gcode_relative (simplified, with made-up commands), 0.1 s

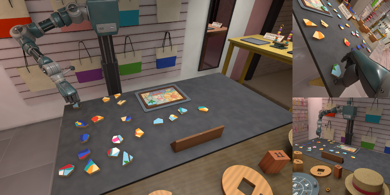R 464 -253 37, 0 0 -100, 81 58 0, 40, tips 15 9 125, 15 85 125, 6 44 74, -10 40 66, -21 39 59. Base. Camera 1273 -30 562, -79 21 -58, 28 96 -3

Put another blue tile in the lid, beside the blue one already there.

G91 G1 X0.3 Y0.7 Z-1.3 A0.0 B0.0 C-0.2 S39.5
M100 (thumb) 0.0 1.9 0.0
M100 (index) 0.0 -2.6 0.0
